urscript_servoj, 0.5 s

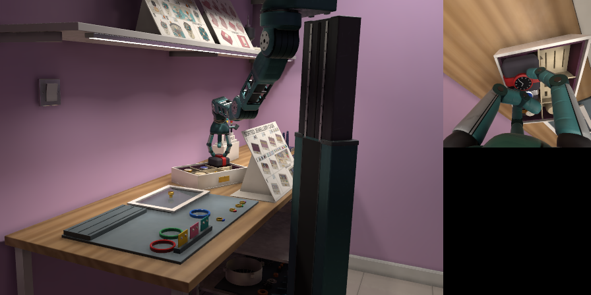R joints 90 41 54 -17 -58 -153, 51 -581 115, 0 -1 -100, 39 92 -1, 40, tips 0 30 107, 24 14 154, -24 14 154. Torso joints 736. Base. Camera 783 1263 489, -37 -91 -17, -93 37 2
servoj([1.5757, 0.7157, 0.9474, -0.2933, -1.0155, -2.6717])
rq_move(186)
set_thumb([0.000, 0.030, 0.107])
set_index([0.024, 0.014, 0.154])
set_middle([-0.024, 0.014, 0.154])
set_torso([0.736])
set_base([0.000, 0.000, 0.0000])

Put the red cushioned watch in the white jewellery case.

servoj([1.5760, 0.7358, 0.7795, -0.3263, -0.8735, -2.6160])
rq_move(211)
set_index([0.006, 0.003, 0.146])
set_middle([-0.005, 0.003, 0.145])
set_base([0.000, 0.000, 0.0001])
